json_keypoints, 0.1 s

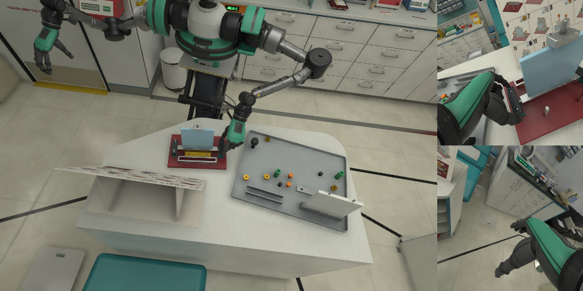R 399 -521 222, -1 0 -100, 98 -20 -1, 96, tips 15 -12 123, 21 106 124, 4 106 125, -13 107 122, -28 104 102. L 475 215 64, 9 -32 -94, -97 -26 -1, 46, tips 15 -5 124, 15 -88 125, 6 -44 68, -10 -41 61, -22 -40 55. Base. Camera 1013 278 868, -55 -8 -83, -26 96 8
{"right": {"points": [400.3, -520.7, 341.5, 342.2, -509.6, 222.1, 455.9, -532.5, 221.0], "thumb": [15.0, -12.1, 123.1], "index": [21.1, 105.7, 124.2], "middle": [4.0, 106.3, 125.3], "ring": [-12.5, 106.7, 121.6], "little": [-28.1, 104.4, 102.2]}, "left": {"points": [463.8, 252.5, 177.3, 443.0, 206.1, 63.7, 506.6, 223.1, 64.3], "thumb": [15.1, -4.9, 124.4], "index": [15.4, -87.9, 125.3], "middle": [6.2, -43.6, 68.0], "ring": [-10.3, -40.9, 61.0], "little": [-21.6, -40.0, 55.2]}, "base": [0.0, 0.0, 0.000]}

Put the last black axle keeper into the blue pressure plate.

{"right": {"thumb": [14.9, -12.0, 123.1]}, "left": {"points": [463.9, 252.5, 171.6, 450.3, 208.1, 58.0, 499.6, 221.1, 58.5], "thumb": [15.6, -10.8, 124.5], "index": [15.8, -82.0, 125.5], "middle": [6.2, -43.6, 67.9], "ring": [-10.5, -41.1, 60.9], "little": [-21.1, -39.5, 55.8]}, "base": [0.1, -0.2, 0.000]}
